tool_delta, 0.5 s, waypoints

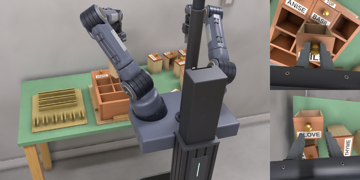R 348 976 1843, 0 100 -1, 41 -1 -91, 40. L -102 880 1529, 1 100 0, 79 -1 62, 18. Base. Camera 1147, 0 59 81, 100 0 0

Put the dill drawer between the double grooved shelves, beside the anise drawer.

R504487502501500506500 L522417514500499547482 B500500500
